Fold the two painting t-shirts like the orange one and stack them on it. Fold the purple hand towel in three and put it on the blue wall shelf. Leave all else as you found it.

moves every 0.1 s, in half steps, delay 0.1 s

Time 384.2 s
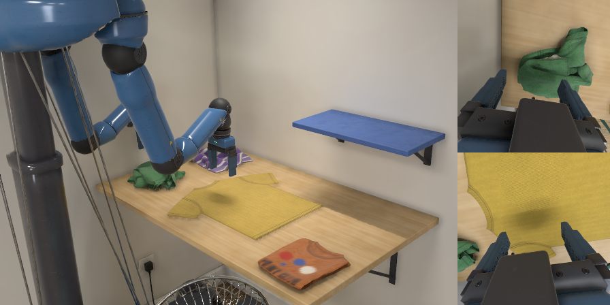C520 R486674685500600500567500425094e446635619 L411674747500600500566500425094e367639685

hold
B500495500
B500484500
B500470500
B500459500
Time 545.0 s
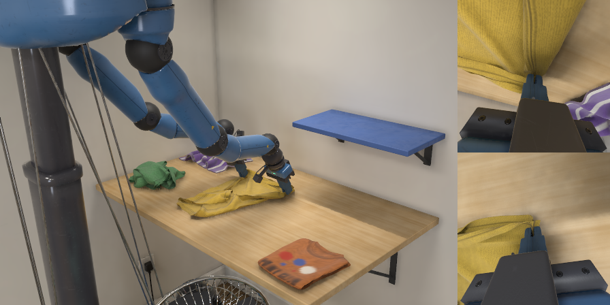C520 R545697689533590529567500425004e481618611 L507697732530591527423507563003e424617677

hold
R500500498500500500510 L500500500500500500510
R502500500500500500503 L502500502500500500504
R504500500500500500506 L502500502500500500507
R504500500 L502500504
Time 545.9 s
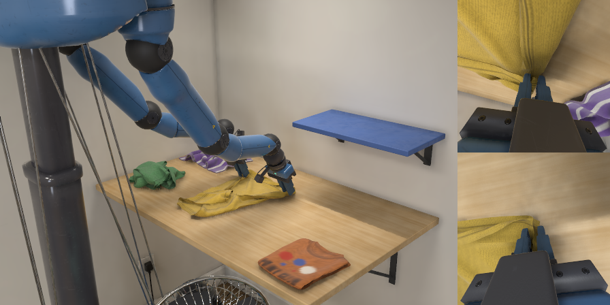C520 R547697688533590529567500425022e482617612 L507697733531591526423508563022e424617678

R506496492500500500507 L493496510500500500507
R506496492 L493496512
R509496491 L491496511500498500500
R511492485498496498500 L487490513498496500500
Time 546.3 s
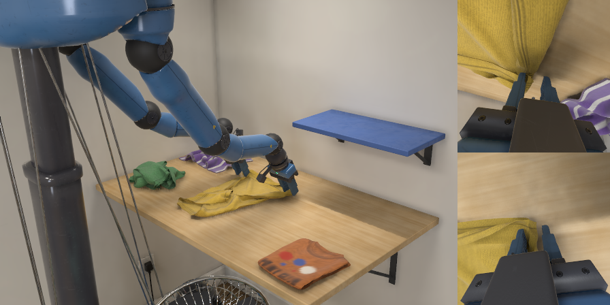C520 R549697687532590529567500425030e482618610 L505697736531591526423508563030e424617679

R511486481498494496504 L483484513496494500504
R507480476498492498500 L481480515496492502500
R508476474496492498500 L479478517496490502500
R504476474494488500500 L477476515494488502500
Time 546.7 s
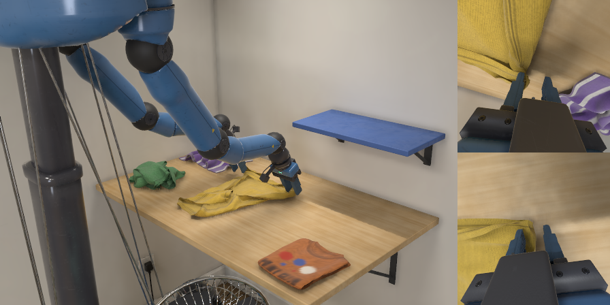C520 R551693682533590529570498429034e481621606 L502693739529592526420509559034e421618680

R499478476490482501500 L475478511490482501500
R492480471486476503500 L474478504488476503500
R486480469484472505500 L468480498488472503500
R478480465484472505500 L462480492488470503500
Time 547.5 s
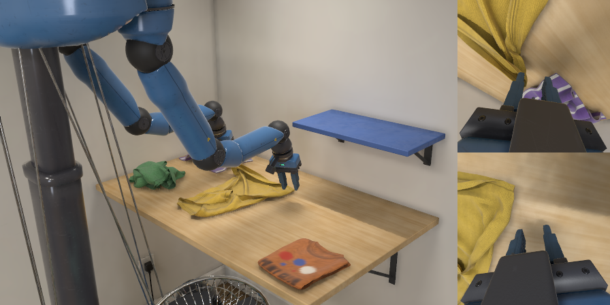C520 R544684667519596520591490460034e477626598 L486684737517597517404513523034e413623678

R464486458486478505500 L455486475490478503500
R466486462488480505500 L459486476490480503500
R468486466490482505500 L461486480490482503500
R472488470490484503500 L465490482492484504500
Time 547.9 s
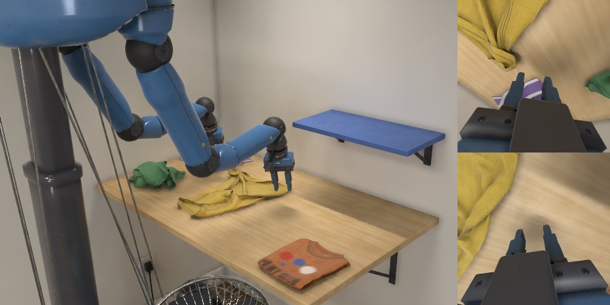C520 R536681659513598513597490477034e473629593 L477681732512598512401512506034e407627674

R475492474492488502500 L473492484494486502500
R485496485496494502500 L485494491
R496498496498498502500
hold
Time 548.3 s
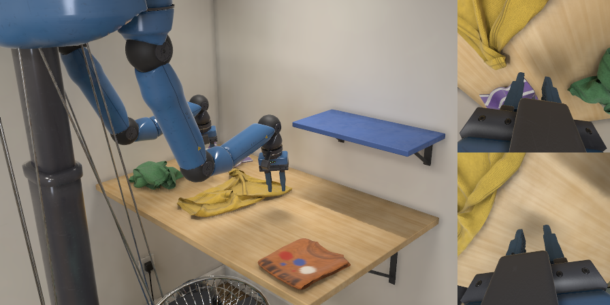C520 R532679654511599510598491485034e471630592 L472679730511599510401511498034e405628673

hold
hold
hold
L500500496498494500500
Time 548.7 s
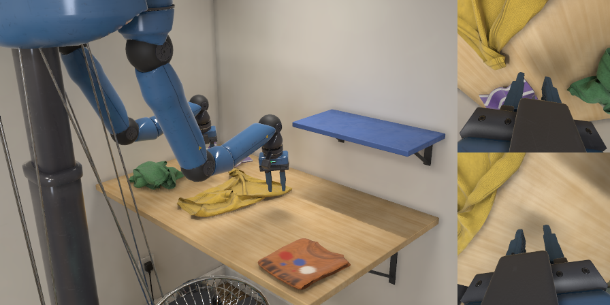C520 R532679654510599509598491485034e471630592 L472679730511599509401511498034e405628673

L500500492498488500500
L503500490500486500500
L503500490500484500500
L503500490498482500500
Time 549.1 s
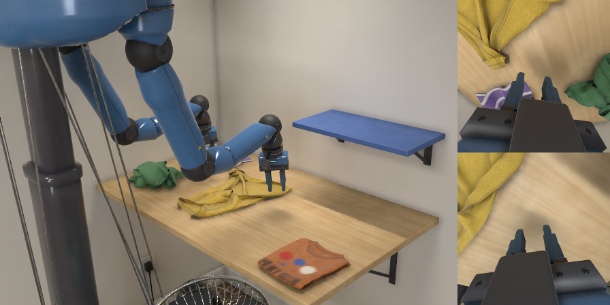C520 R532679654510599509598491485034e471630592 L472679728510599509401511491034e405628672

L503498490498480500500
L503498488498478500500
L501500486498478500500
L503500486498476500500
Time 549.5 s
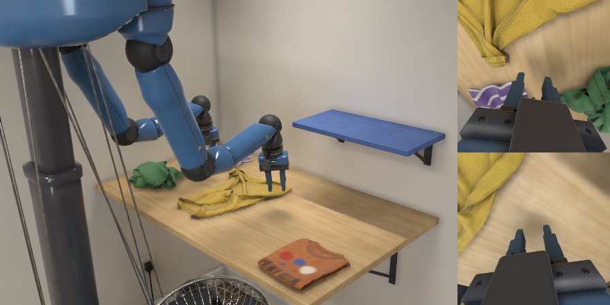C520 R532679654510599509598491485034e471630592 L473679726509599510404511473034e405628671

L503500484498474500500
L505500484496474500500
L505500484496472500500
L505500482498470500500
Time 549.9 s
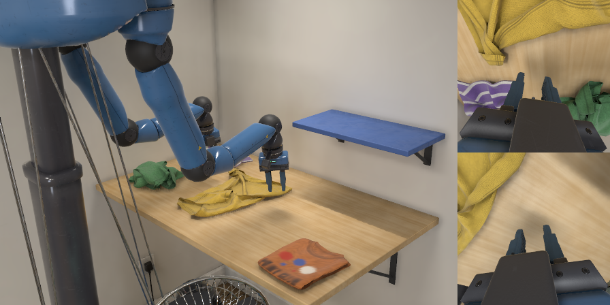C520 R532679654510599509598491485034e471630592 L474680722507599509411510455034e406628670

L503500482498470500500
L503500482498470500500
L505500480498470500500
L505500480496468500500
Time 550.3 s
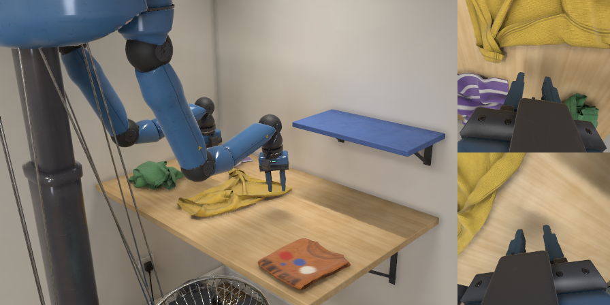C520 R532679654510599509598491485034e471630592 L475680719505599509422510438034e406629669

L505500480496466500500
L505502480496466500500
L505502478498466500500
L505500478498466500500
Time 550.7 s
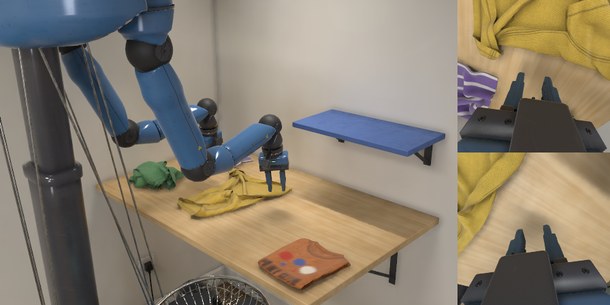C520 R532679654510599509598491485034e471630592 L476680714503600507443508418034e407629667

L505500478496464500500
L505502476496464500500
L505502476496464500500
L505502478496464500500
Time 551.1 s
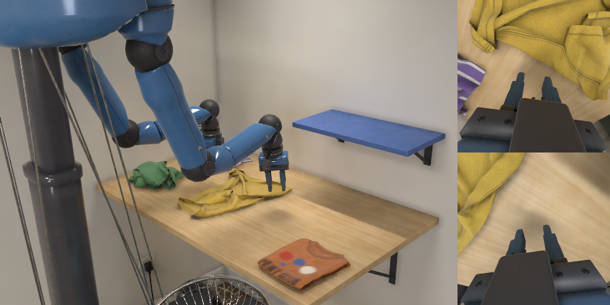C520 R532679654510599509598491485034e471630592 L477680710502600506465506407034e407629666

L507502478496464500500
L507502476498464500500
L507502476498464500503
L507502476496464500500
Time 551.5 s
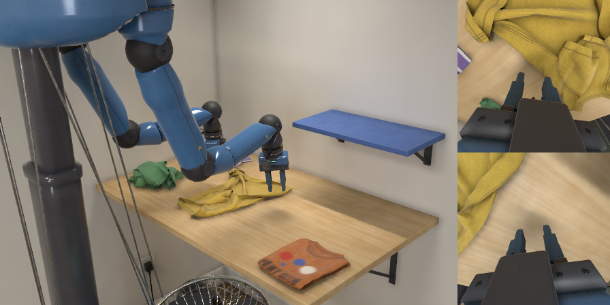C520 R532679654510599509598491485034e471630592 L479681704500600504495504400034e408629665

L507500476496464500500
L505502476496464500500
L507502476496464500500
L507502478498466500500
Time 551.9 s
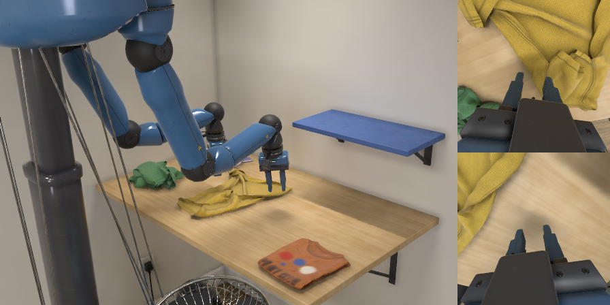C520 R532679654510599509598491485034e471630592 L481682699500600501523501403037e409629664

L507502478498466500500
L507504478498466498500
L507504478500466498500
L507504478500468500500
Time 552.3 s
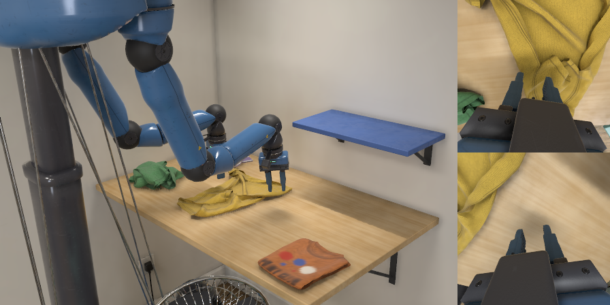C520 R532679654510599509598491485034e471630592 L483682694500600500548500412037e409629663

L505506480500468500500
L507508480500468500500
L507508480500470500500
L507508480500472500500
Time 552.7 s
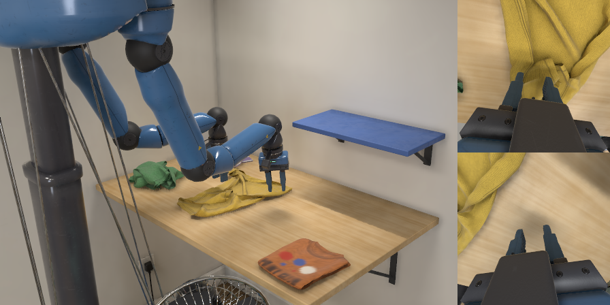C520 R532679654510599509598491485034e471630592 L484684690500600500568500427037e409629661

L505510480500472500500
L505508482500472500500
L505508484500474500500
L507508484500476500500
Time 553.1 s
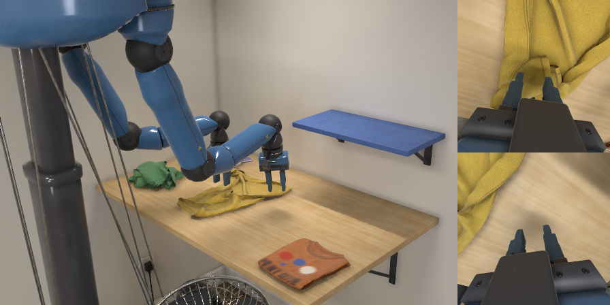C520 R532679654510599509598491485034e471630592 L486686686500600500582500443037e410629660

L505508484498478500500
L505508486498478500500
L505506486500480500500
L505504488500482500500
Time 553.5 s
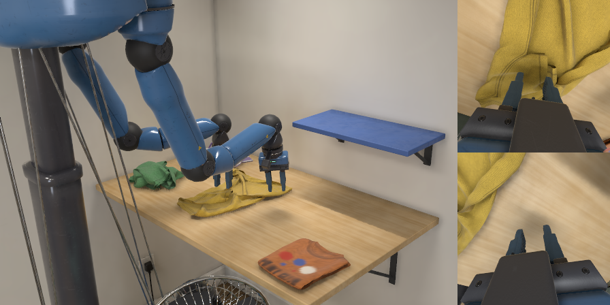C520 R532679654510599509598491485034e471630592 L487688682500600500591500458037e410629659

L505506488500482500500
L505506490500484500500
L502504492500488500500
hold
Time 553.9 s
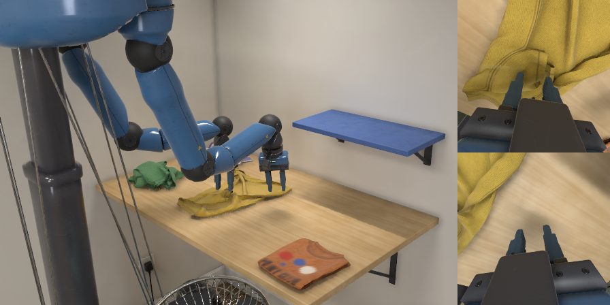C520 R532679654510599509598491485034e471630592 L488689680500600500595500470037e411629659

L500500498500498498500
hold
L500500500500500500500
hold
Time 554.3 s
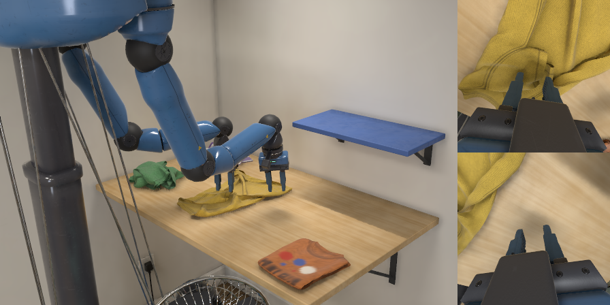C520 R532679654510599509598491485034e471630592 L488689680500600500596500472037e411629658

hold
L500504500
L500510498
L500516498
L500520500
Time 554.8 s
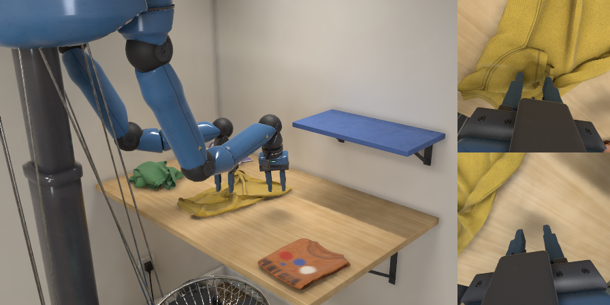C520 R532679654510599509598491485034e471630592 L488691680500600500596500472037e411629658

L502524500
L502524500500500500497
L502518498
L500512498
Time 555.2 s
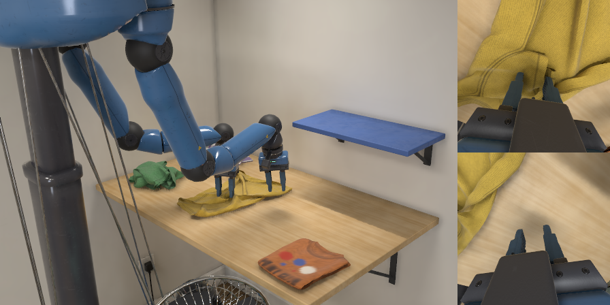C520 R532679654510599509598491485034e471630592 L488696680500600500596500472037e412628659

L500506500500500500509
hold
hold
hold
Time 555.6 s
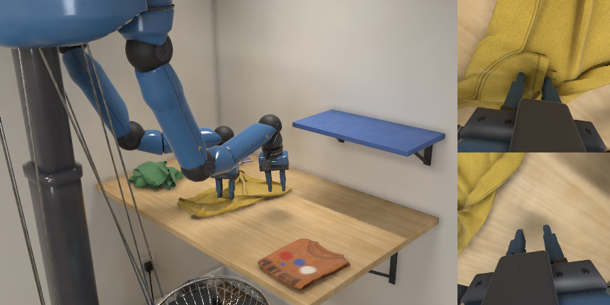C520 R532679654510599509598491485034e471630592 L489697680500600500596500472036e412628659

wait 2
L498500500500500500492
L496500500500500500490
L496500500500500500490
L496500502500500500490
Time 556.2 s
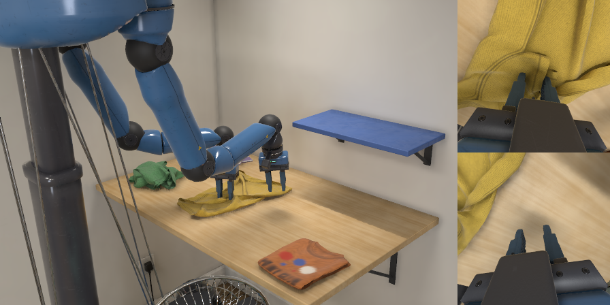C520 R532679654510599509598491485034e471630592 L488697680500600500596500472026e412628659

L498498502500500500490
L498498500500500500490
L498500500500500500493
L496500502500500500492
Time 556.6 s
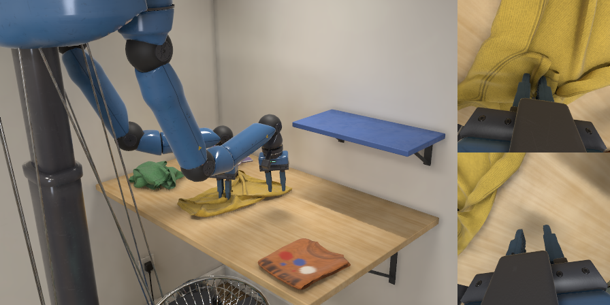C520 R532679654510599509598491485034e471630592 L487697680500600500596500472011e411629659

hold
L498498500500500500495
L498500500
L496500502
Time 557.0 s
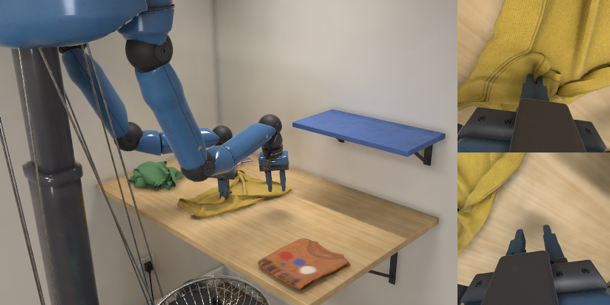C520 R532679654510599509598491485034e471630592 L487697680500600500596500471004e411629659

hold
hold
hold
L498492500
L496486500
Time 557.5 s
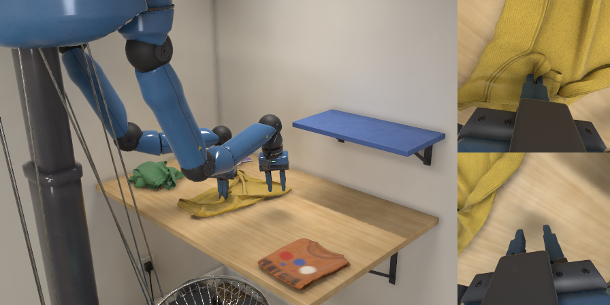C520 R532679654510599509598491485034e471630592 L486697680500600500596500471004e410629659

L492480502
L492474502
L492474502
L492474502
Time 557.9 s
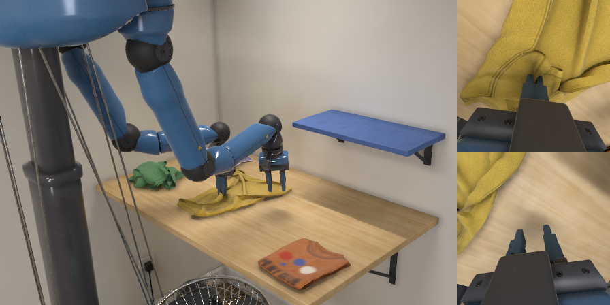C520 R532679654510599509598491485034e471630592 L485692680500600500596500471004e408630658

L494478502
L496484502
L496490502
hold
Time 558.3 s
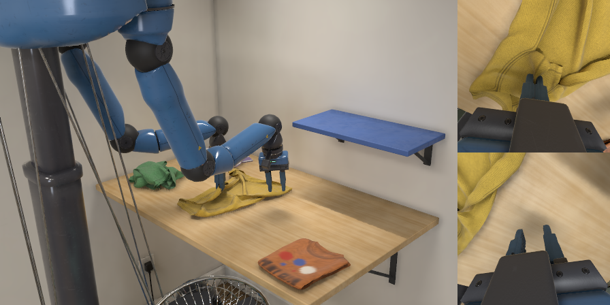C520 R532679654510599509598491485034e471630592 L484688681500600500596500472004e407630658

hold
hold
hold
L496492504500506498500
L490484507500514498500
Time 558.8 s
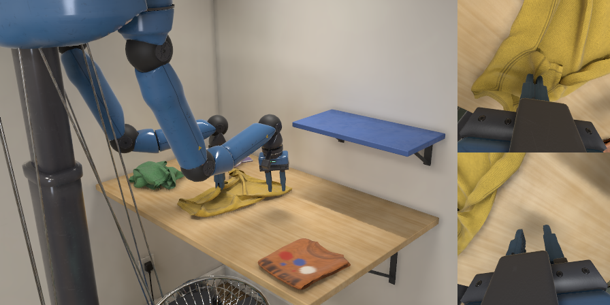C520 R532679654510599509598491485034e471630592 L483687681500600500595500470004e407630658

L485478511500520500500
L483474515500522502500
L479474519500526500500
L477474521500530500500
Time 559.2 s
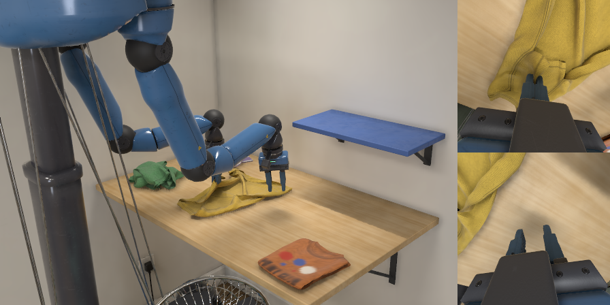C520 R532679654510599509598491485034e471630592 L479682685501600500589499454004e404631659

L473476522500532500500
L470478524502534500500
L468484526502536500500
L466490530500536502500
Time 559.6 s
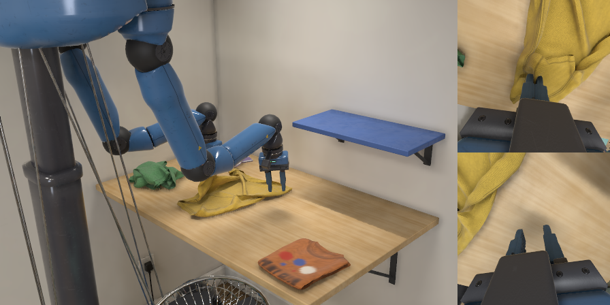C520 R532679654510599509598491485034e471630592 L473677690501600500574500433004e400632659

L464494532500536502500
L462498532500536500500
L462504532500536500500
L460506534500534500500
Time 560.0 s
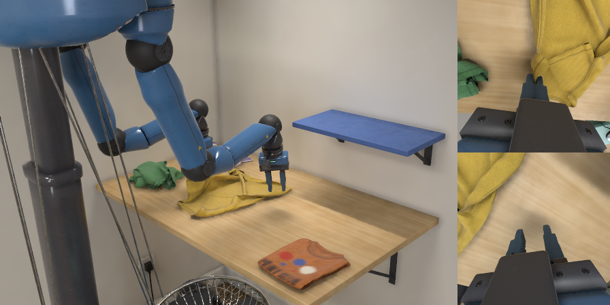C520 R532679654510599509598491485034e471630592 L465677697500600499553499415004e396633659

L462508534502532500500
L462510532502530500500
L464512530500528500500
L468514528500526500500
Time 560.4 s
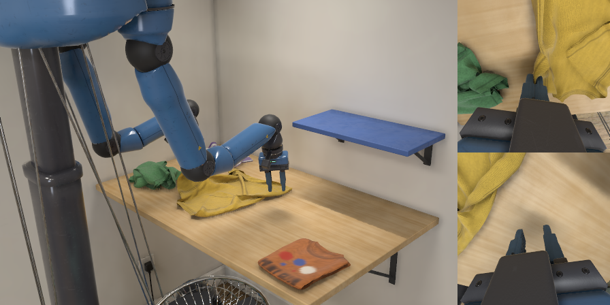C520 R532679654510599509598491485034e471630592 L457679703500600500535500406004e392634659

L472514524500522502500
L477510519502516502500
L487506509502508500500
hold
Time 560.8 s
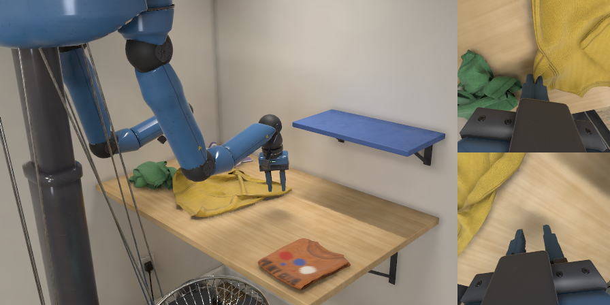C520 R532679654510599509598491485034e471630592 L452682708500600500521500402004e389634659

L500498500500502500500
hold
hold
R494500504500506500500
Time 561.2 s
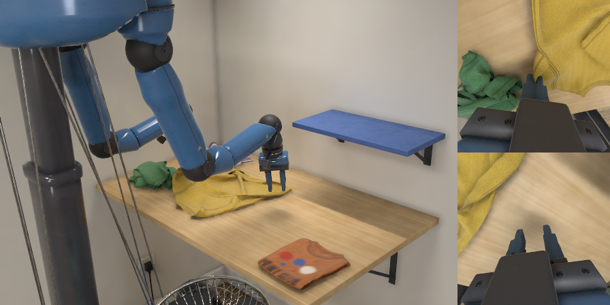C520 R532679654510599509598491485034e471630592 L452682708500600500520500402004e390634659

R488500507500512500500 L500500500
R483500509500516502500
R481500509500520502500
R479500511500522502500
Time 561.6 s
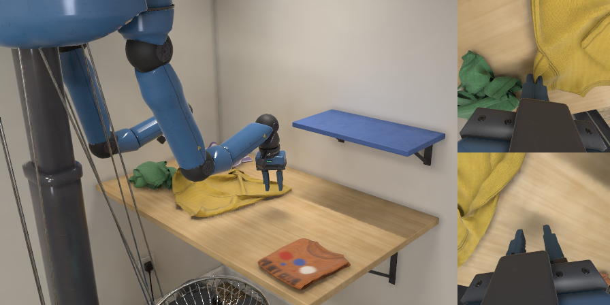C520 R529680656510599508596492473034e470630592 L452682708500600500520500402004e390634659

R477500513500524504500
R473500514500526504500
R473502514500528504500
R471502516500528504500
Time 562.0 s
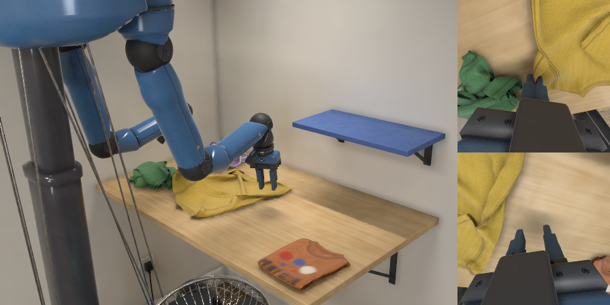C520 R524680659509599506590494457034e469630593 L452682708500600500520500402004e390634659

R469502516500530504500
R467502518500532504500
R467502518500534504500
R465504520500534506500
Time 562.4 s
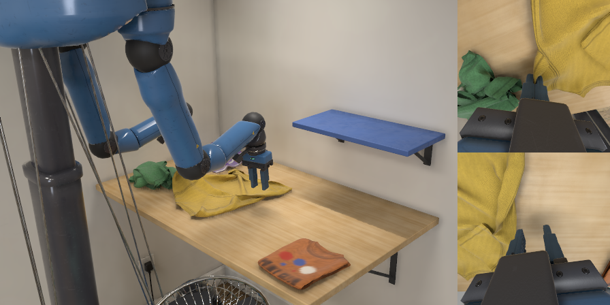C520 R517680662507600503578496437034e467630595 L452682708500600500520500402004e390634659

R465504520500534506500
R465504520500536504500
R463506520500536504500
R463506520500536506500
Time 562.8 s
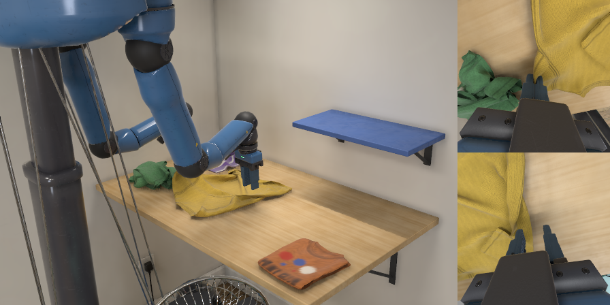C520 R510682667505600501558498418034e466629597 L452682708500600500520500402004e390634659

R463506520500536506500
R463506520500536506500
R463506522500534504500
R465506522500534502500
